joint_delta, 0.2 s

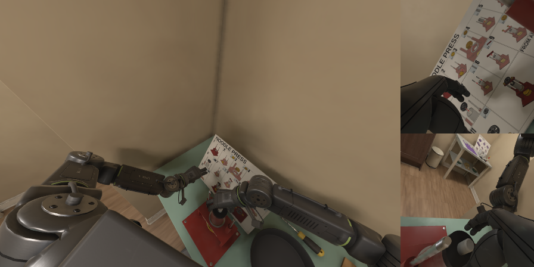R joints 54 32 -86 117 71 -56 -29, 309 31 228, 1 1 -100, -30 95 0, 69, tips 13 -2 105, 20 80 105, 6 80 105, -9 34 55, -18 33 49. L joints 34 59 -90 110 -47 -37 91, 441 182 146, 50 -2 -87, -71 57 -42, 69, tips 13 2 105, 20 -80 106, 5 -80 105, -8 -34 55, -18 -33 50. Torso joints 927. Base. Camera 128 35 800, 65 29 -70, 41 -91 0

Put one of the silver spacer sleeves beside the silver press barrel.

R530508518542514476539501t500501500i500500500m500499500r500500501l500500501 L500500500500500500500501t500500500i500500500m500499500r500500500l500500499 B500500500
